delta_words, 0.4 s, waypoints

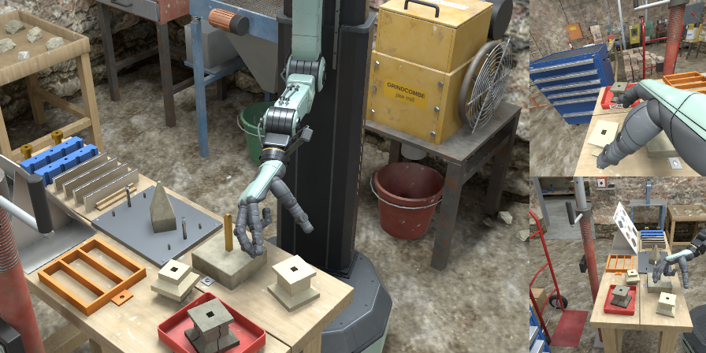R 29 900 1110, 39 71 -59, -83 0 -56, 112, tips 20 -10 148, 31 121 151, 8 122 150, -14 48 79. Camera 1023, 0 56 83, 100 0 0

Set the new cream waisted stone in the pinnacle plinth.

R right 4 down 8 near 4 tipaway 0 close 4t500504500i500501499m500498500r500500500
